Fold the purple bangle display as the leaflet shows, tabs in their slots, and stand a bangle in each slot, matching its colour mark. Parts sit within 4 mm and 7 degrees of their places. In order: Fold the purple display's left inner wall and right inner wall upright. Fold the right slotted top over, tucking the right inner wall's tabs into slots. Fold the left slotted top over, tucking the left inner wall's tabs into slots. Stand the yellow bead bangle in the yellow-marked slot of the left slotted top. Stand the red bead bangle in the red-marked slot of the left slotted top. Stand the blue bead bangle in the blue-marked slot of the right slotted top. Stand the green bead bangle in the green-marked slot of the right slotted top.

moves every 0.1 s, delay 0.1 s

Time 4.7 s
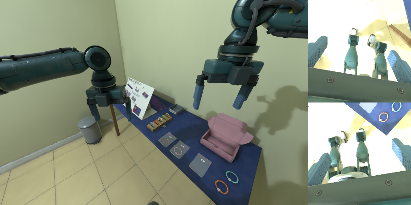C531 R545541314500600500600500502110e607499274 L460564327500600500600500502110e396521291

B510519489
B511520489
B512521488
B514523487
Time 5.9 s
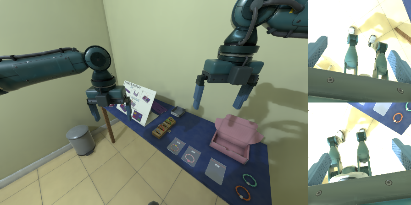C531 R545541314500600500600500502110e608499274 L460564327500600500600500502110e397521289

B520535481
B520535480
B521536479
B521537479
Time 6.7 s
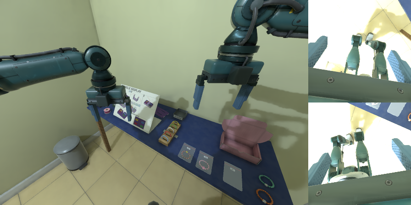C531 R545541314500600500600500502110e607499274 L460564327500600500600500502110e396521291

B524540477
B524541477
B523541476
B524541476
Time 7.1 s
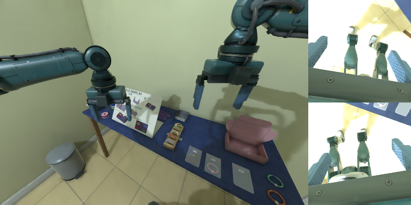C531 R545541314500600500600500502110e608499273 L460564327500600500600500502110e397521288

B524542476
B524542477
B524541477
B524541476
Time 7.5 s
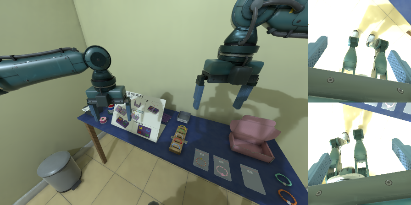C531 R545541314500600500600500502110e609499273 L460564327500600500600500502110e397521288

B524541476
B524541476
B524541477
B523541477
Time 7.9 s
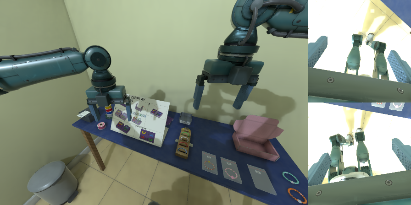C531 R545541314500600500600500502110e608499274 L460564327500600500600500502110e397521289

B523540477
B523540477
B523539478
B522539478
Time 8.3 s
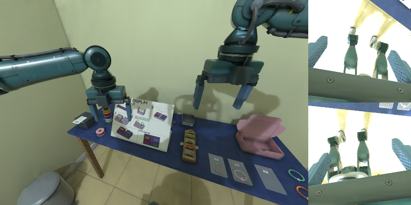C531 R545541314500600500600500502110e608499274 L460564327499600500600501502110e397521289

B522538479
B521537479
B521536479
B520535479
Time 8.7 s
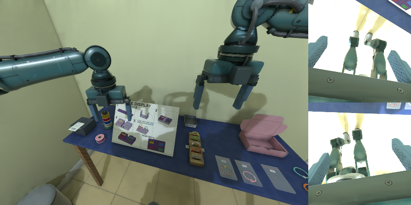C531 R545541314500600500600500502110e608499274 L460564327500600500600500502110e397521289

B520535480
B519533481
B518532482
B518531483
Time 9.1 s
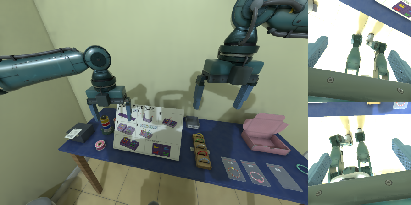C531 R545541314500600500600500502110e608499274 L460564327500600500600500502110e397521289

B517530483
B517529484
B516527484
B515526485
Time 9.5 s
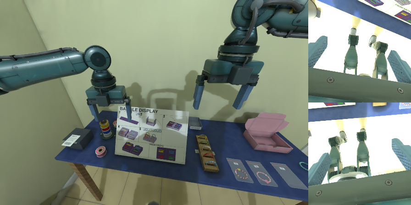C531 R545541314500600500600500502110e607499274 L460564327500600500600500502110e396521291

B513525486
B513523487
B512521488
B511520489
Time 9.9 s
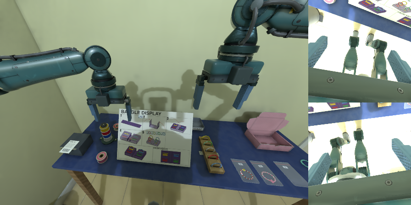C531 R545541314500600500600500502110e607499274 L460564327500600500600500502110e396521291

B510518490
B510517490
B509515491
B507514492
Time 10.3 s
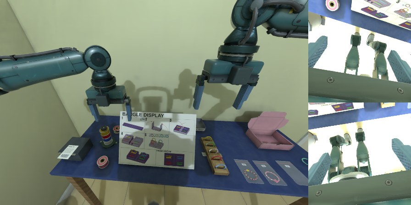C531 R545541314500600500600500502110e607499274 L460564327500600500600500502110e396521291

B506512494
B506510495
B505508495
B504506496
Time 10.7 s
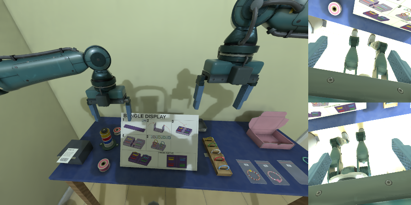C531 R545541314500600500600500502110e607499274 L460564327500600500600500502110e396521290

B502505497
B501503498
B502501499
B509500500
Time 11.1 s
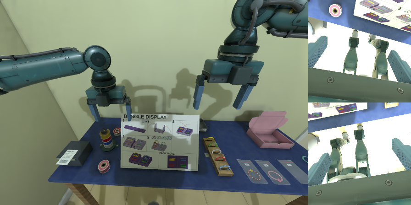C531 R545541314500600500600500502110e607499274 L460564327500600500600500502110e396521291

B523500500
B539500500
B551500500
R500501503 B556500500
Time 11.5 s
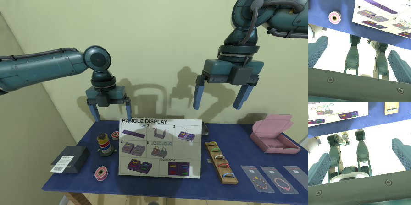C531 R545541314500600501600500502110e607499274 L460564327500600500600500502110e396521291

B554500500
B546500500
B533500500
B516500500
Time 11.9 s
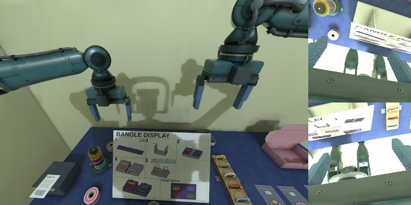C531 R545541314500600500600500501110e607499273 L460564327500600500600500502110e396521290

hold
hold
hold
hold
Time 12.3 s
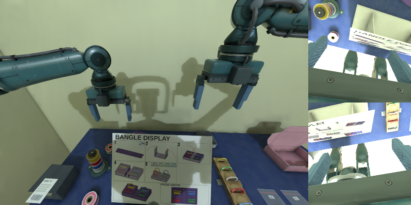C531 R545541314500600501600500502110e607499274 L460564327500600500600500502110e396521291

hold
hold
hold
B505500494
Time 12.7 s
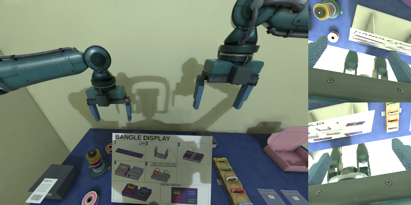C531 R545541314500600500600500502110e607499274 L460564327500600500600500502110e396521291

B515499482
B522499472
B519499476
hold
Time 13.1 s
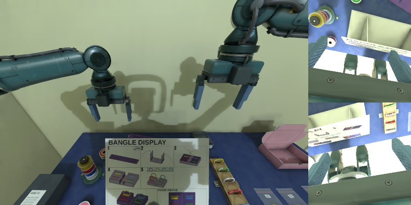C531 R545541314500600500600500501110e606499273 L460564327500600500600500502110e395521288

hold
hold
hold
hold
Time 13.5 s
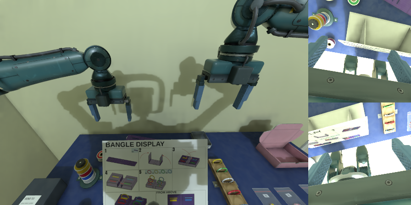C531 R545541314500600500600500502110e607499274 L460564327500600500600500502110e396521291

hold
hold
Le501496499
Le501486495
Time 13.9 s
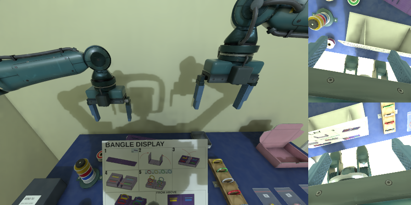C531 R545541314500600500600500502110e607499274 L460564327500600500600500502110e396520290

Le502477491
Le504474490
Le505474489
Le507474489
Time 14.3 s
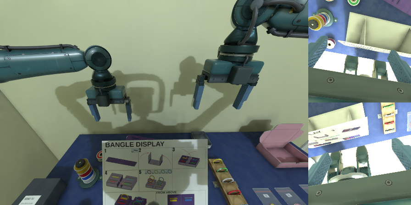C531 R545541314500600500600500502110e607499274 L460564327499600500600501502110e397513288

L500500500e508474489
Le510474489
Le510477490
hold
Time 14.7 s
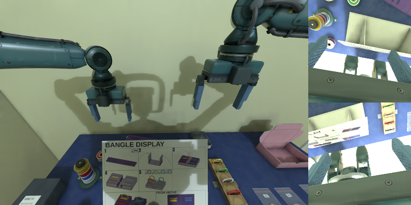C531 R545541314500600500600500502110e607499274 L460564327500600500600500502110e400502283

hold
hold
R499510507500501500500 L500509507500501500500
R498522516500502500500 L500519516500503500500
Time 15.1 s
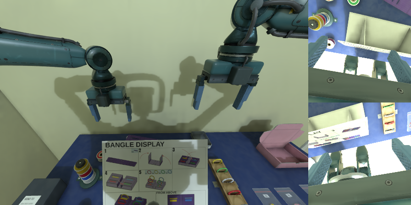C531 R545541314500600501600500501110e607499274 L460564327500600500600500501110e401499282

R496534525500503500500 L499530525500503500500e509513517
R494541531500503500500 L499536530500503500500e511517520
R494544533500503500500 L499539532500503500500e513520522
R495545533500503500500 L500539532500503499500e513523522
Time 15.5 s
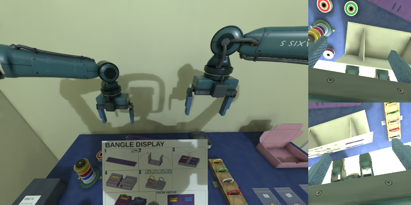C531 R542558327500600500600500497110e603505283 L460579340499600500600501496110e406506291

R495545532501503500500 L499540532500503500500e514524521
R495547531501503500500 L499541532501504500500e515526521
R496548529 L499541531501504500500e515528519
R497548527500502500500 L499541529501503499500e516529518
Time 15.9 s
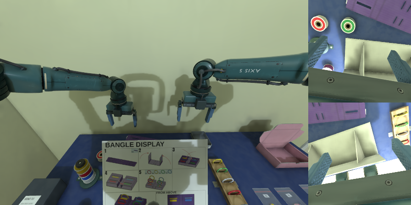C531 R540576339500600500600500493110e598510290 L459594351500600500600500492110e411515298

R498549525500503500500 L500543528501503499500e515535517
R499551524501503500500 L500544526501503500500e514542516
R499552520501503500500 L500545522500503500500e515540512
R499553516501503500500 L499545520500503500500e519536510
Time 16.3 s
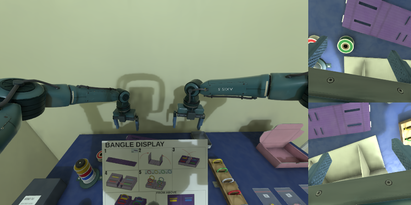C531 R540597349500600500599500489110e592520299 L459613363500600499599500487110e417529305

R499554512501503500500 L499541517501503500500
R500554507501503500500 L500536513501503500500
R500548503500503500500e490524508 L500527510501503500500
R500541501500503500500 L500521507501503500500
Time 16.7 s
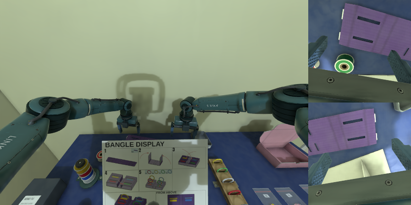C531 R539622354500600499599500484110e586535305 L459630369500600499598500482110e426546309

R500532500 L500511504
R500523500501502500500
R500513500
L500500500
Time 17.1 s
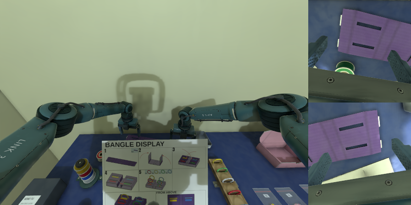C531 R539632354500600500598500481110e584541307 L459633370500600500598500480110e428548309

hold
hold
R500506500 L501507500
R500514499 L501514500
R500520499500501500500 L501519499
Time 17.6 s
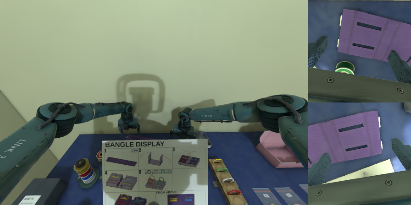C531 R539634354500600500598500481110e583542307 L459635371500600500598500480110e429551309

R499520499 L501520499
R499519500 L500520499
R500517500 L500518499
R500515500 L500515499
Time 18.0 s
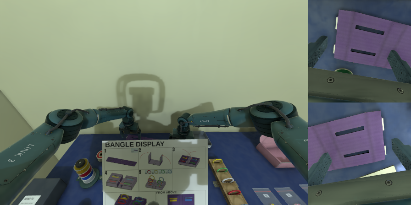C531 R539641354500600500598500480110e582546307 L459642370500600500598500480110e431555309

R500513499 L501513500
R500512499500500501500 L500512500499501499500
R500511500500500502500 L500511500499500498500
R498510501 L501510499500500498500
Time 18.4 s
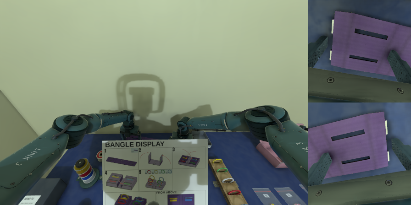C531 R539647353500600500598500480110e581550307 L459648370500600500598500480110e433560308

R498510501 L503510499
R498510500500500500490 L503511499499500500489
R498510500
hold
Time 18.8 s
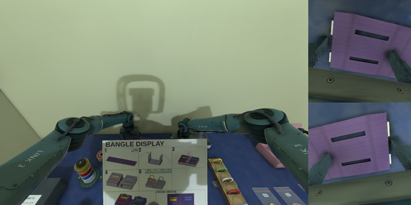C531 R538648355497600501598503480103e581552308 L459649371502600500598498480107e435562309

hold
R500509500499500498500
R499507500498500494500 L501509499501500504500e506498502
R499505500497500489505e483505504 L502507499502500509496
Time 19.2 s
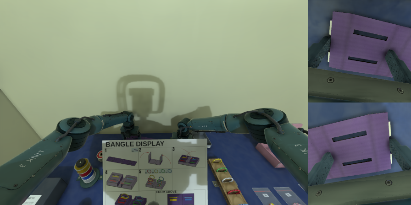C531 R538648355498600501598503480102e580552308 L460649371501600500598499480100e435561309

R498503501496500485500 L502505499502500513500
R497502501496500484490 L503503499502500516500e517502500
R496502501496500484500 L504503499502500517500
R494502502496500484496 L505503498502500516494
